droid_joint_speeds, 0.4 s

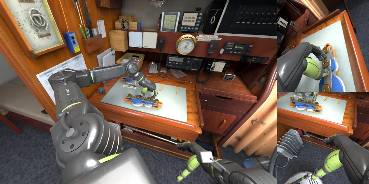R joints 24 -6 -44 120 -146 101 -144, 281 141 63, -42 30 -86, 73 67 -12, 96, tips 15 -12 123, 21 106 124, 4 106 125, -13 107 122, -28 104 102. L joints 111 102 -114 103 102 -55 -30, 380 485 73, 1 1 -100, -89 45 0, 30, tips 15 -24 124, 24 -69 125, 6 -69 125, -10 -42 59, -22 -40 54. Torso joints 346. Base. Head 59 38. Camera 64 78 527, 40 67 -62, 86 -51 0

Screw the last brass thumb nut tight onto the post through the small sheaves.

[-0.01, 0.00, 0.00, 0.00, 0.00, -0.01, 0.00, 0.00, 0.000, 0.000, 0.000, 0.000, 0.000, 0.000, 0.000, 0.000, 0.000, 0.000, 0.000, 0.000, 0.000, 0.000, 0.000, -0.07, 0.10, 0.02, 0.54, -1.36, -0.02, 2.22, 0.69, 0.000, 0.000, 0.000, 0.000, 0.000, 0.000, 0.000, 0.000, 0.000, 0.000, 0.001, 0.008, -0.001, 0.001, 0.007, 0.004, 0.000, 0.000, 0.000, 0.00, 0.00]
